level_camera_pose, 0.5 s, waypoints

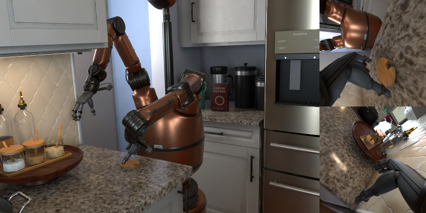R -352 314 1406, 0 100 0, -57 0 -82, 81, tips 13 -10 103, 18 89 104, 3 90 105, -11 90 102. L -139 433 1167, -47 87 16, -33 0 -94, 61, tips 13 11 103, 13 -89 104, 5 -37 62, -8 -34 56. Camera 1382, -1 20 98, 100 5 0
R412578602500600500443500418081t500500500i500500500m500500500r500500500 L465608542453587516467500406061t500500500i500500500m500500500r500500500

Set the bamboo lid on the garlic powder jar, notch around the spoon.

L465614542453587516467500405061m500500501
